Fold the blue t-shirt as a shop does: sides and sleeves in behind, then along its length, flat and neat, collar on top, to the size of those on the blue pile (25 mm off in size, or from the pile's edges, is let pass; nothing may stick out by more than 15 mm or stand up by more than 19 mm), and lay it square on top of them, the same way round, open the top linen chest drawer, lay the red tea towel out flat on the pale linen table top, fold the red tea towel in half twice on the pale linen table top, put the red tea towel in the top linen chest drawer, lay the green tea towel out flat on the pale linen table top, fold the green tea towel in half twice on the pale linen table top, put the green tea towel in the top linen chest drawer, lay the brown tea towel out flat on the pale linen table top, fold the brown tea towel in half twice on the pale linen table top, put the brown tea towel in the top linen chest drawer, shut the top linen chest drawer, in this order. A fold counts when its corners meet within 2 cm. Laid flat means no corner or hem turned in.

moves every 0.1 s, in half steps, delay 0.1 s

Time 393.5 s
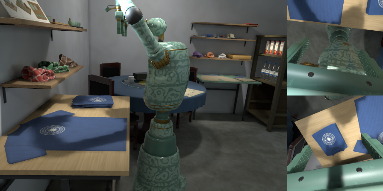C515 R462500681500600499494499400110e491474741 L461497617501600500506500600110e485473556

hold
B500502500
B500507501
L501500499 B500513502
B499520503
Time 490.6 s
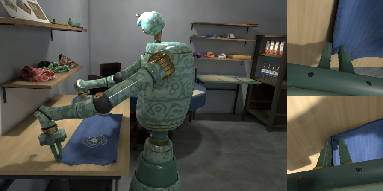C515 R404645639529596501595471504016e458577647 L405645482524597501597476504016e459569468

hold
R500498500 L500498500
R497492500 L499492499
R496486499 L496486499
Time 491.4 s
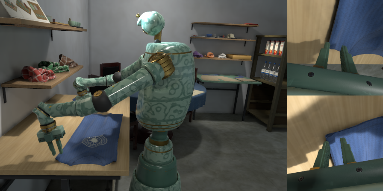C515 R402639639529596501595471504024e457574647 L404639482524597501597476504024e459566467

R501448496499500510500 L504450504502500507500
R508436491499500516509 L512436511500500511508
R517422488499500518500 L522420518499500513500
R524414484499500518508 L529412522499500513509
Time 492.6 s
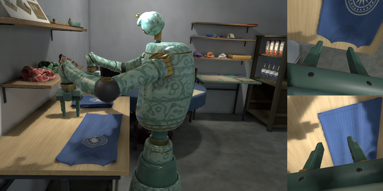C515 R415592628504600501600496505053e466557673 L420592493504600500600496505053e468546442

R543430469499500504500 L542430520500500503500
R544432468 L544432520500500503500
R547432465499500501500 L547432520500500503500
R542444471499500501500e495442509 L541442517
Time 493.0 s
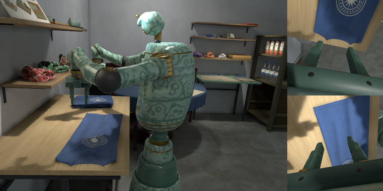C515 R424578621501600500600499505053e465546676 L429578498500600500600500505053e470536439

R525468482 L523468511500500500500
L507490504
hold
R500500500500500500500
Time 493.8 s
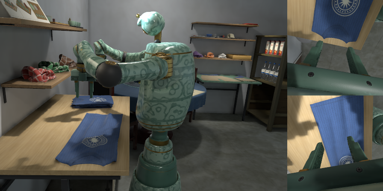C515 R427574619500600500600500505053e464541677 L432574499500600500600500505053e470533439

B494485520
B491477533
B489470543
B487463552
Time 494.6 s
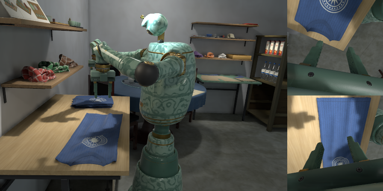C515 R421573618500600500595500531053e441541683 L458574503500600500595500531053e510533455

B486459557
B488465549
B489471542
B492479530
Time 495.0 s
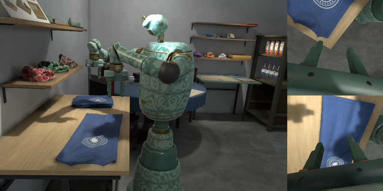C515 R418574616500600500589500545053e428541684 L471574509500600500589500545053e530533469

B495488517
hold
hold
hold
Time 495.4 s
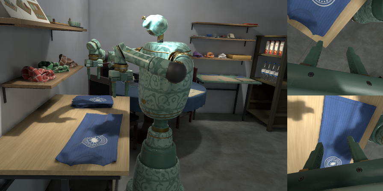C515 R417573616500600500588500548053e425541684 L474574510500600500588500548053e534533472

hold
hold
R494520478500488500500 L494520524500486500500
R486540451500474500503 L487540548500474500500
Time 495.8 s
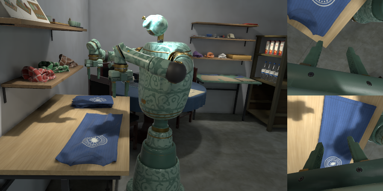C515 R417575614500600500586500550053e425542682 L474575511500600500586500551053e532533472

R481550441500468500500 L482550557500468500500
R480550443499468501500 L482550557500468500500
R486550445499468501500 L486550558500468500500
R487552444499468501500 L489550558501468501503
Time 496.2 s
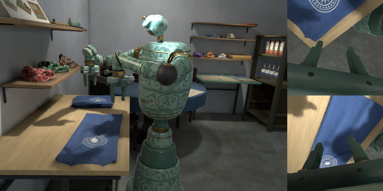C515 R413586602501600500572499569056e424552670 L470586524501600499572500569053e523537476

R487552444499468501500 L487550554501468501500
R487552447499468501500 L487550551501470501500
R489552448499468501500 L489552553500468500500e464536526
R490552446499468501500e517546444 L491552553500468500500e465536528
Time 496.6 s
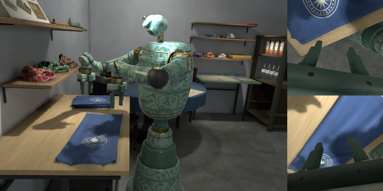C515 R410597591501600500554499584056e426563658 L467597535501600500554500584056e514543481

R492552448499470501500e517536450 L493552551501472501500
R493554449497472503500 L493554548500474503500
R493552449499474504500 L493552548500474503500
R494554451500474503500 L494554547500472500500
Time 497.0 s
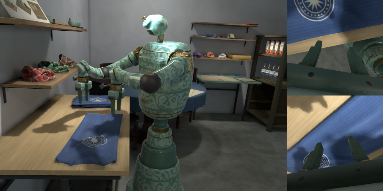C515 R408608580500600500535500594056e430571647 L465609545500600500535500594056e508550488

R494556451499472501500 L494554547500472500500
R495556453499472501500 L494554544501474501500
R495556453497472503500 L496556545501474501500
R496554452497474503500 L497556544501474501500
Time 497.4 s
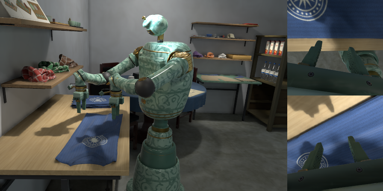C515 R407620570501600500516499599056e436576635 L464621555501600500516500599056e503558495

R499558455499474501500 L498556542501474501500
R499554458500474503500 L497552538501476501500e492542534
R499534475499482504500 L499534524500484500500e496530524
R500510492497494503500
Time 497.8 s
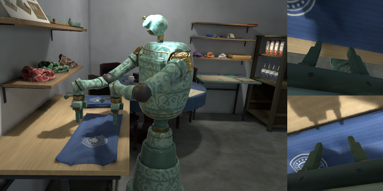C515 R407631562500600501499499600056e440577626 L463631562501600500499500600056e500565502

hold
L501498501
R501500499
hold
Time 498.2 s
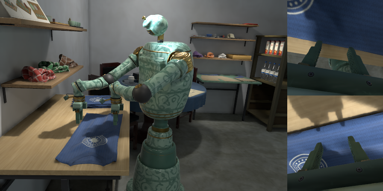C515 R407631562500600500499500600056e440577627 L463631563500600500499500600056e500565502

R500512500 L501512501
R499534501 L503536500
R497552500 L503554500
R499558499 L501558499
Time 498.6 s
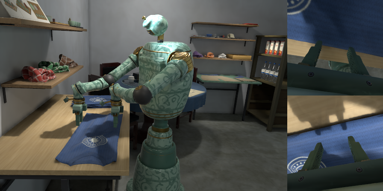C515 R407638562500600500499500600056e441578626 L464638563501600500499500600056e502569503

R500544500 L501544499
R500520500 L503520500
hold
R500498500
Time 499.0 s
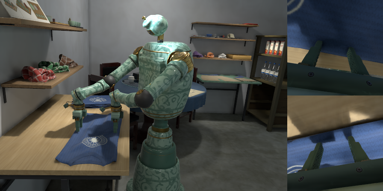C515 R406644562500600500499500600056e442579624 L464644563501600500499500600056e503573505

hold
R501502501 L500500500
R501508501 L500508500
R500516500 L500516500
R501520499 L500520500499500501497
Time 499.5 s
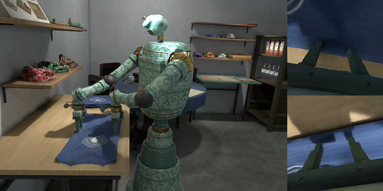C515 R406645562500600500499500600056e443579624 L464645563501600500499500600056e504574505

R500520500 L500520500499500501496
R500514500 L501516501
R500508500 L501510501500500500503
R501506501 L501508501
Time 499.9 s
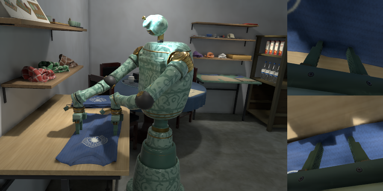C515 R406648562500600500499500600056e444579623 L464648563500600500499500600052e504575506

hold
hold
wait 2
R500506500500500500494 L500508500500500500495
hold
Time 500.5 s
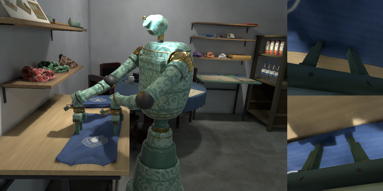C515 R406648562499600500499500600054e444579622 L464648563500600500499500600054e504575506

R500506500499500499494 L501508499500500500494
hold
R501506501500500500497
R501506501500500500500
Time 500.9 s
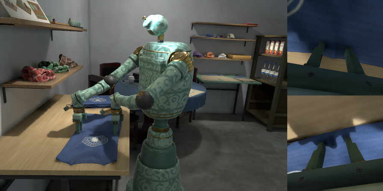C515 R406648562500600500499500600042e444579622 L464648563500600500499500600044e504575506

hold
R500506500499500499495 L501508499500500500493
hold
R500506500500500500493 L501508499499500499493
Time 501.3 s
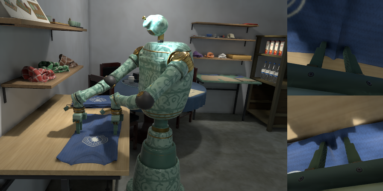C515 R406648562500600500499500600038e444579622 L464648563499600500499500600038e505575506

hold
R500506500500500500494 L501508499500500500493
hold
R501506501499500499493 L501508499501500499493
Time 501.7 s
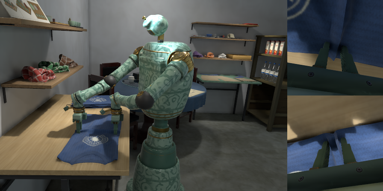C515 R406648562500600500499500600026e444578622 L464648563499600500499500600026e504575506

hold
L501508499499500499500
R501506501500502500493 L501508499499500499492
hold
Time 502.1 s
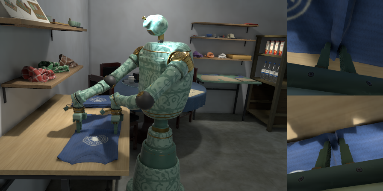C515 R406648562500600500499500600014e444579623 L464648563500600500499500600015e504575506

R500506500500500500500 L501508499500500500500
R500506500500500500494 L501508499500500500493
hold
hold
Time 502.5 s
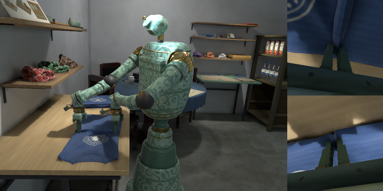C515 R406648562500600500499500600011e444579622 L464648563500600500499500600010e504575506

R501506501500500500495 L501508499500500500495
R501506501500500500495 L501508499500500500495
hold
hold
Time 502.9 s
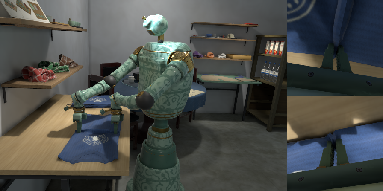C515 R406648562499600500499500600008e444579623 L464648563499600500499500600008e504575506

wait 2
R500490503 L501492499
R500472503 L503476500
R499460501 L501464499
R500458500 L503458500
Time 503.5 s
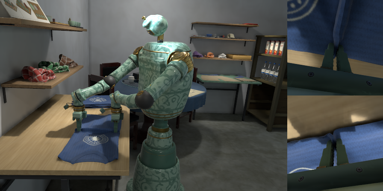C515 R406644562500600500499500600008e442579625 L464644563500600500499500600008e504573504

R501458501 L501458501
R501460501 L501460501
R500460500 L500460500
R500460500 L501458501
